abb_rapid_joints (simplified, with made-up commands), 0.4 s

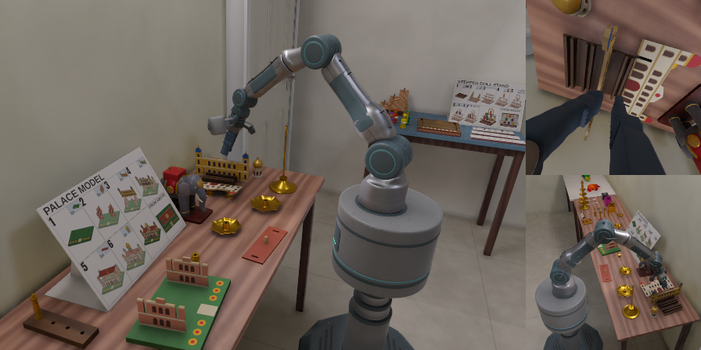R joints 25 37 93 14 32 -32, 653 -253 150, 34 -2 -94, 7 100 0, 18. Torso joints 151. Base. Camera 222 1246 778, 16 -89 -43, -98 -19 3
MoveAbsJ [24.8,37.3,92.6,13.7,32.1,-31.5], v10, fine, tool0;
g_MoveTo 18.0;
Set_torso [151.2];
Set_base [0.0,0.0,0.0];

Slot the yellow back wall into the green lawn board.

MoveAbsJ [26.6,40.1,89.2,14.1,32.7,-33.4], v80, fine, tool0;
Set_base [-0.1,0.0,0.0];
